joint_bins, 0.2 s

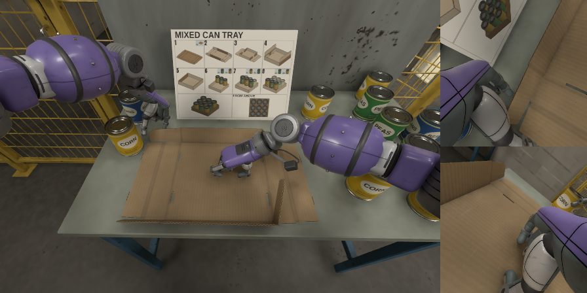R joints 79 38 -81 89 106 -49 -63, 444 -23 854, -1 16 -99, -9 98 17, 29, tips 16 17 107, 16 77 107, 6 44 74, -10 40 66. L joints 107 33 -102 61 94 -65 -2, 584 215 914, -39 23 -89, -77 45 45, 49, tips 15 -3 124, 15 -91 126, 6 -43 74, -10 -40 66. Torso joints 467. Base. Head 1 50. Camera 145 1 1351, 64 1 -77, 1 -100 0

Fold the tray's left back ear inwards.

128 128 128 128 128 128 128 83 128 128 128 128 128 128 128 128 128 128 128 128 127 136 127 143 123 131 136 131 128 128 128 128 128 128 128 128 128 128 128 128 128 128 128 128 128 128
